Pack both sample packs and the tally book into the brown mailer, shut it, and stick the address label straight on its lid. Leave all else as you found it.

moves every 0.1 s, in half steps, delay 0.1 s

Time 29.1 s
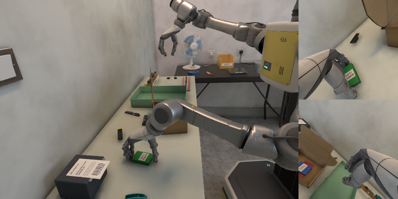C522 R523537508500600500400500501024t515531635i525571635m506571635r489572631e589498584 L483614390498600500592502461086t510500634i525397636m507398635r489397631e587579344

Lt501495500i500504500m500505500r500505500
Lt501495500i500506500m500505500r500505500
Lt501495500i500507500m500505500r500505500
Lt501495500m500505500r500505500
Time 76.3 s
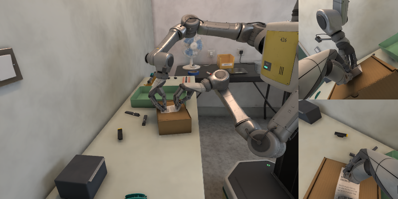C522 R508596453538587470411543513000t518544634i525555635m506553634r488553631e557505531 L527592458443582497582558506000t517458634i525446636m507444636r489448631e602613392

Lt499498499i500502499m500501499
L504498500t500501500i500499500m500499500
Lr500499500
Lt500501500i500499500m500499500r500498500
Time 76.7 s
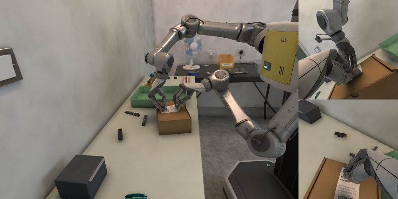C522 R508596453538587470411543513000t518544634i525555635m506553634r488553631e558505531 L527592458443582497582558506000t517459634i525445636m507444636r489448631e602613392

Lt500501500i500499500m500498500
L504498498t499503500i500497500m500496500r500496500
L514500499t499508500i500491500m500492500r500491500
L526500500t498513500i500485501m500489500r500486501e506504494
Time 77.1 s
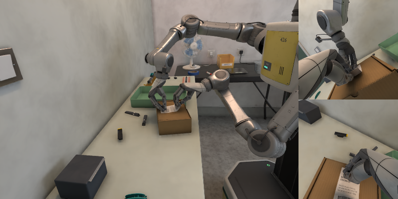C522 R508596453538587470411543513000t518544634i525555635m506553634r488553631e557505531 L528592458443582497582558506002t517461634i525443636m507441636r489445631e603613392

L534500499t498514500i500489500m500491500r500488500
L538498497t499507500r500492500
L539496493t500499500
L535488483t501496501
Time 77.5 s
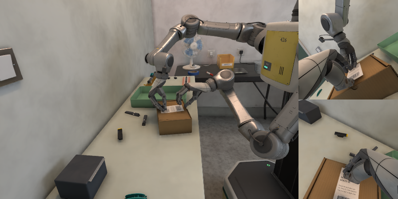C522 R508596453538587470411543513000t518544634i525555635m506552634r488553630e557505531 L535592458442582497581558506027t515474634i525430636m507430636r489431631e606615392

L529476460t501496501e506500472
L525464440t500497500e501496460
R506490500 L520454427e497494458
R514480501 L518454427500500500500e508502471
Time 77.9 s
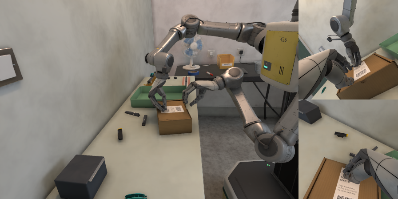C522 R508596453538587470411543513000t518544634i525555635m506553634r488553631e558504531 L541586448442582497582558506022t515469635i525430636m507430636r489430631e607615385

R534480503 L516462445e522512496
R552490502 L513474463e527514512
R546502502 L507486483e517508511
R528514502 Le506502504
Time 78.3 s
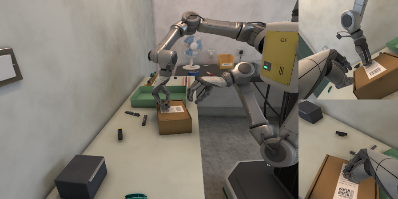C522 R516593454538588470411543513000t518544634i525555635m506554635r488555632e559499534 L543579437443582498582557506022t515468634i525430636m507430636r489430631e612617385

R512516501
R504514500
R504508500
R506502500
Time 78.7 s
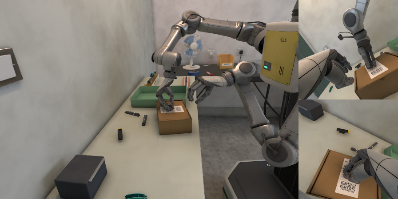C522 R518596454538587470411543513000t518544634i525555635m506553634r488553631e559500534 L543579437443582497582558506022t515468634i525430636m507430636r489430631e612617385

R508492501
R514482501
R532480501
R550488500
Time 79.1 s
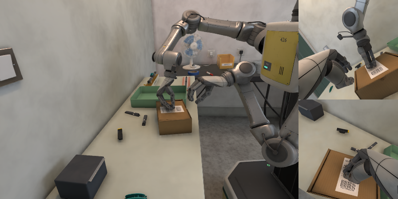C522 R520594454538587470411543513000t518544634i525555635m506554635r488555632e560497535 L543579437443582497582558506022t515468634i525430636m507430636r489430631e612617385

R546502502
R528514502e500496494
R512518501
R504514498
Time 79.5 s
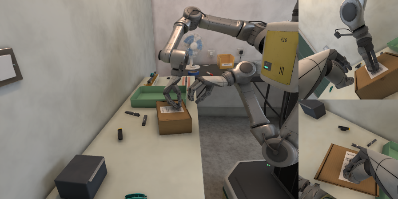C522 R528595454538587470411543513000t518544634i525555635m506554635r488555632e561495534 L543579437442582497582558506022t515468634i525430636m507430636r489430631e612617385

R502506500
R502504500
hold
hold
R504486500t500502500r500503501 Lt500502500i500499500m500499500r500498500
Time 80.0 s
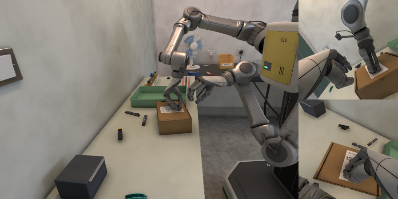C522 R527596454538587470411543513000t518544634i525555635m506553634r488553631e561495534 L543579437442582497582558506022t515468634i525430636m507430636r489430631e612617385

R504466504t499494501i501506501m501510502r500509502 Lt499505500i500495500m500495500r500495500
R502444524t496478501i501521502m501527503r500520502 Lt499508500i500492500m500492500r500492500
R504432550t495469500i502531501m500529501r500530501 Lt498510500i500490500m500490500r500490500
R504436581t496473499i500528499m500526499r500523499 Lt498511500i500489500m500489500r500489500
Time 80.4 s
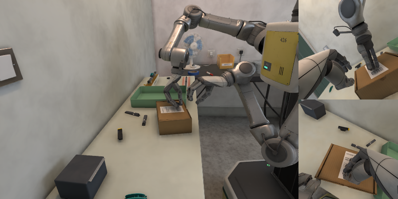C522 R528588457538588470411543513022t515532635i526568637m507571637r488568633e565490541 L543579437442582497582558506034t514474634i525424636m507424636r489424631e611617385

R504450603i499517498m500515498e543482594 Lt499509500i500491500m500491500r500491500
R502462604r500509499e543490588 Li500495500
R503468592e542494576
R503476566
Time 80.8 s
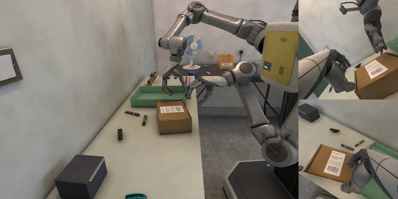C522 R528578478538587469411543513064t512511634i525591635m507591635r488589632e574486560 L543579437442582497582558506054t513484634i525414636m507414636r489413631e612617385

R503482540
R503490518
hold
hold
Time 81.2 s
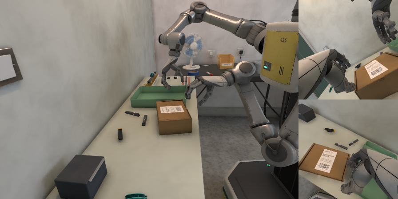C522 R528575486538587470411543513065t512510634i525591635m507591635r488591632e578486564 L543579437442582497582558506055t513485634i525414636m507413636r489413631e612617385

L502498498
hold
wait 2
R500498498
hold
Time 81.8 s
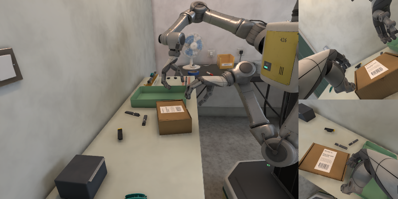C522 R528575486538587470411543513065t512510634i525591635m507591635r488591632e577486564 L543579437442582497582558506055t513485634i525414636m507413636r489413631e611617385

R502498498
hold
hold
hold
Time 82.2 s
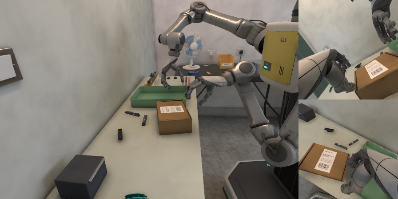C522 R528575486538587470411543513065t512510634i525591635m507591635r488591632e577486564 L543579437442582497582558506055t513485634i525414636m507413636r489413631e611617385

hold
hold
hold
hold
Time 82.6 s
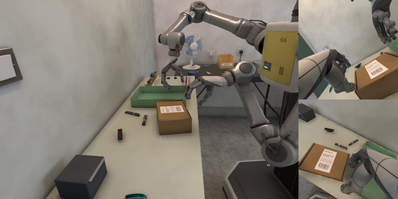C522 R528575486538587470411543513065t512510634i525591635m507591635r488591632e577486564 L543579437442582497582558506055t513485634i525414636m507413636r489413631e611617385

done
